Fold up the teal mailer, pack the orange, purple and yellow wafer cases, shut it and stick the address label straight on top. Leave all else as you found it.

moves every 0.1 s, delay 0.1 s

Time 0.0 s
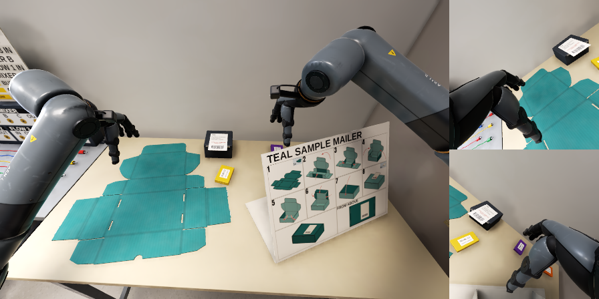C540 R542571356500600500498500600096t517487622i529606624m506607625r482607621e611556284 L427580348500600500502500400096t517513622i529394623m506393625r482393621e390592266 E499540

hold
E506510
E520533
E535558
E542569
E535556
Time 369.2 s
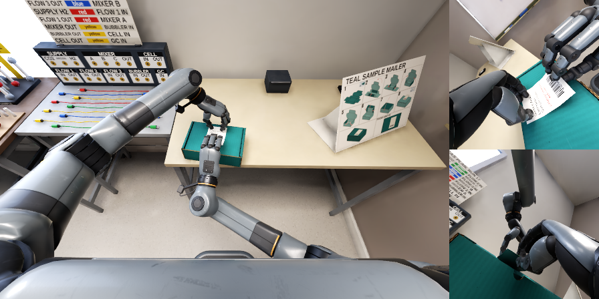C555 R489628346515535593505406534018t516530623i525564625m506564624r486565621e557622249 L491632371503600500400503507026t517474624i525432624m506432624r485431621e422582300 E500555

R506499480 L499504500500500501500t499502500e499497501
R516498484499500500500t500496500i500504500m500504500r500504500
R530495491498500500500
R540492496496500501500t501496500i500504500m500504500r500504500 L500503501500500501500
R544491498496500501500t501497500i500503500m500503500r500503500
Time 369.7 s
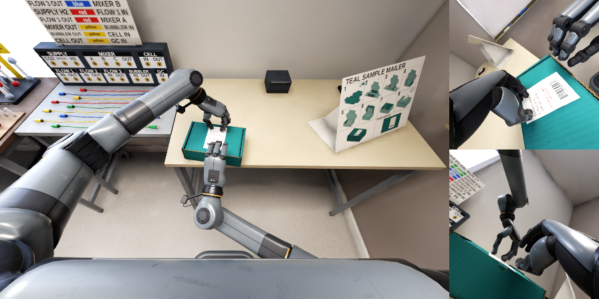C555 R495627337515536592505407536025t516526623i525567625m506567624r486568621e565622241 L492633371501600500400501507026t517474623i525432624m506432624r485431621e421581301 E500555

R544492498496500501500t500496500i500503500m500503500r500503500
R545492498496500501500t500496500i500504500m500504500r500504500
R544491498496500500500t500496500 L499503500500500501500
R544491498496501500500t500496500i500504500m500504500r500504500
R539493498497501501500m500503500 L498503498
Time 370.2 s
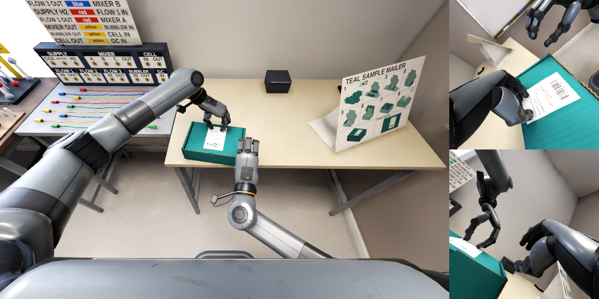C555 R522622336513545588507411544036t517520623i526573625m506573625r485573621e589615230 L492633371499600501400499507027t517475623i525432624m506432624r485431621e422581301 E500555

R522496499i500502500r500502500 L497503492
L496503486
L495503482
L495503483t501501501m500499501
hold
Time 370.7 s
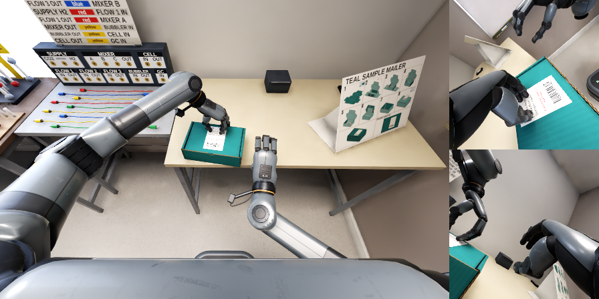C555 R530620335513547587508412546041t517518623i526575625m506576625r485576621e593613227 L491633366499600501400499507027t515476623i525432624m506432624r485431621e417582298 E500555

Lt502500501
L500503499t502500500
hold
Lt503499500
Lt503499500
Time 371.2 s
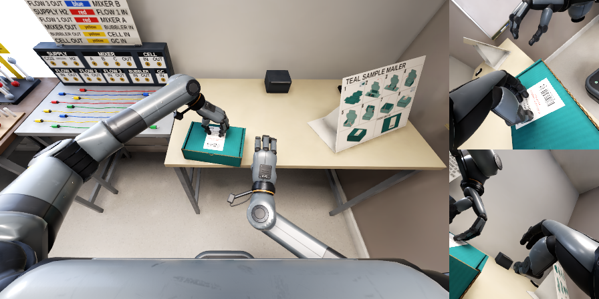C555 R530620335514547587508412546041t517518623i526575625m506576625r485576621e593613228 L490633364499600501400499507028t516476624i525432624m506432625r485431621e415583297 E500555

Lt502498500
hold
R500500500 Lt501498499
hold
Lt501498499
Lt500499500
Lt499500500
L498503495t499501500
L498503489499501499500
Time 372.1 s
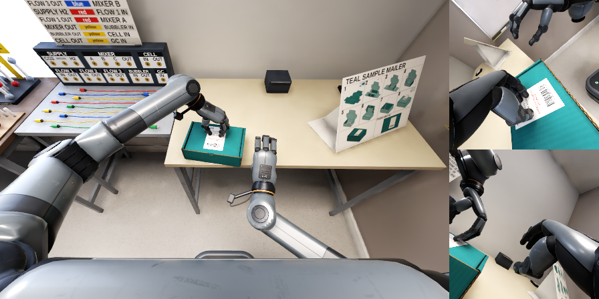C555 R530620335514547587508412546041t517518623i526575625m506576625r485576621e593613228 L490633363500600501400500507025t517474623i525432624m506432624r485431621e415583296 E500555

L497504484m500498501
L496504483t500501501
L496504483m500498501
L496504483
L497504483m500499501
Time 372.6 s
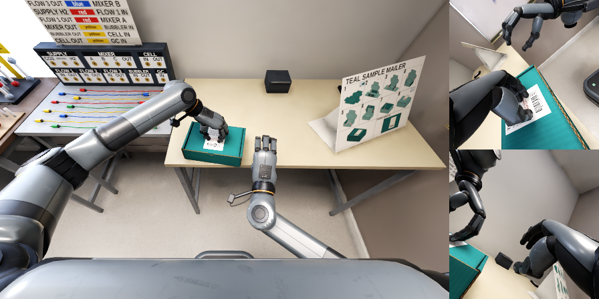C555 R530620335514547587508411546041t517518623i526575625m506576625r485576621e593613228 L489633355501600501400501508027t516475624i525432624m506431625r485431621e409585291 E500555

L496504483
L497504487
Lt502501500
L499504498
hold
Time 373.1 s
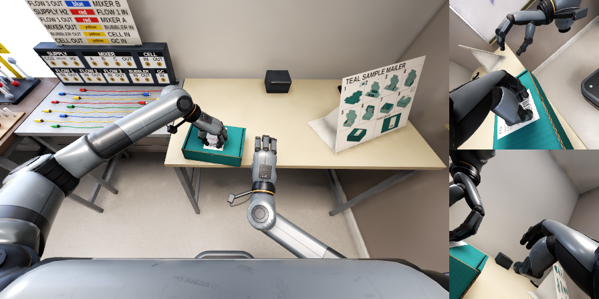C555 R530620335514547587508411546041t517518623i526575625m506576625r485576621e593613228 L488633351501600501400501508027t516475624i525432624m506432625r485431621e406586289 E500555

Lt502500500
R500500500 L499500499m500499500
L499496499
L499491500t500499500
L499488500t499501500i500498501m500499500r500499500
L487487504500499500500t499502500r500498500
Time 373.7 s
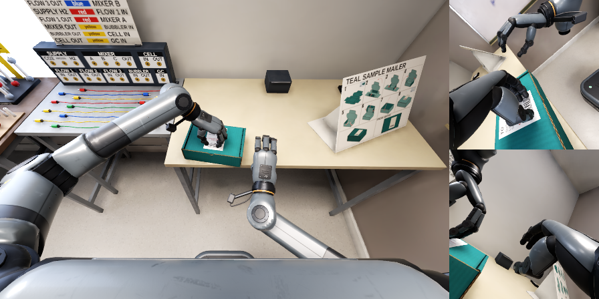C555 R530620335514547587508412546041t517518623i526575625m506576625r485576621e593613227 L488631350501600500400501508027t518475624i525432624m506431625r485431621e405585289 E500555

L469486509500497499500t499501500i500499500r500499500
L457486512500495499500t499504500i500497500m500497500r500496500
L454487512500495499500t499500500i500500499m500500499r500500499e479486489
L454487512499495500500t500505500i500495500m500495500r500495500
L456486513499495500500t500501500i500499500m500499500r500499500
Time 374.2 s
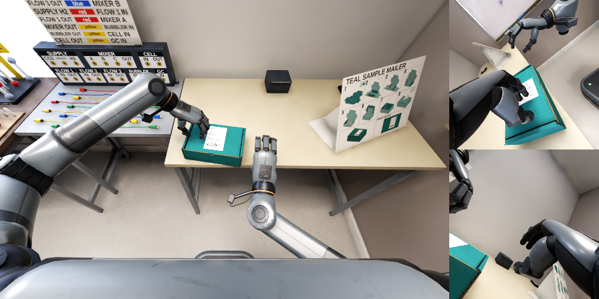C555 R530620335514547587508412546041t517518623i526575625m506576625r485576621e593613227 L470623355502600501400502501032t517478624i526429624m506429625r485429621e398580285 E500555

L457487512500496500500t500506500i501494500m500494500r500494500
L456487512500496500500t500501500i500499500m500500499r500500499
L455486512500495499500t500506500i500495500m500495500r500495500
L455487512500495499500t500506500i501495500m500494500r500494500
L469491509500497500500
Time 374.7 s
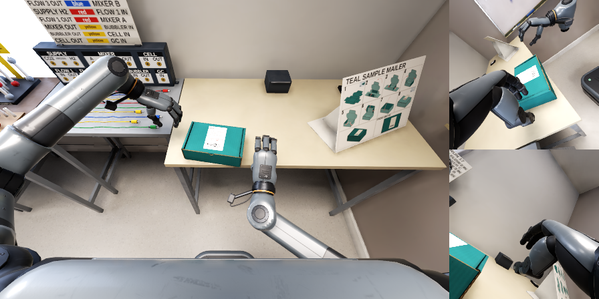C555 R530620335514547587508412546041t517518623i526575625m506576625r485576621e593613227 L445616362503600501400503492044t517483624i526423625m506423624r485423621e390574280 E500555

L488496504m500497500
R501500500
hold
hold
hold
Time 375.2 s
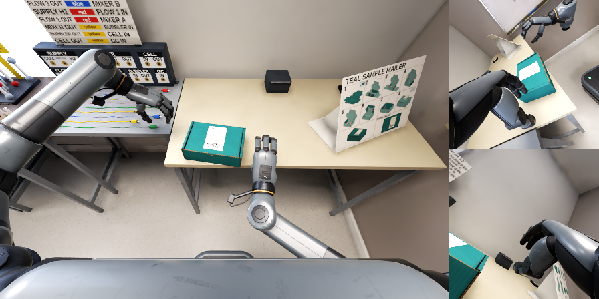C555 R530620335514547587508412546041t517518623i526575625m506576625r485576621e592613227 L440614363503600501401503491052t516487624i527420625m506419625r484419621e389572279 E500555

hold
hold
hold
hold
hold
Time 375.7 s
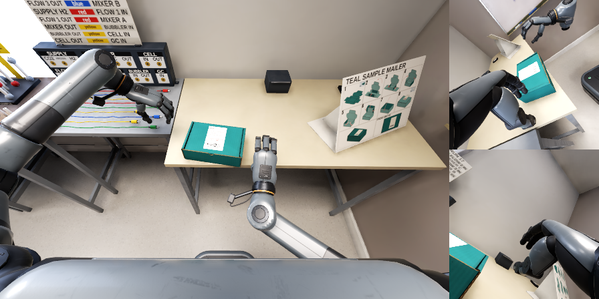C555 R530620335514547587508412546041t517518623i526575625m506576625r485576621e593613227 L440614363503600501400503491052t516487624i527420625m506419625r484419621e389572279 E500555

hold
hold
hold
hold
hold
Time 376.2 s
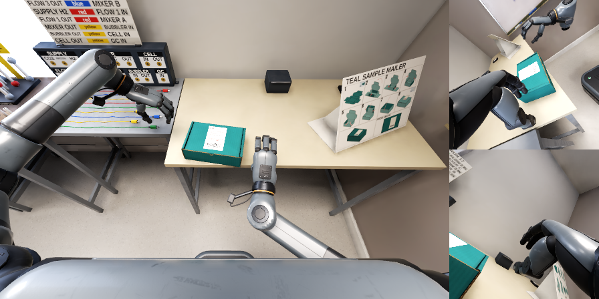C555 R530620335514547587508412546041t517518623i526575625m506576625r485576621e593613227 L440614363503600501400503491052t516487624i527420625m506419625r484419621e389572279 E500555

done
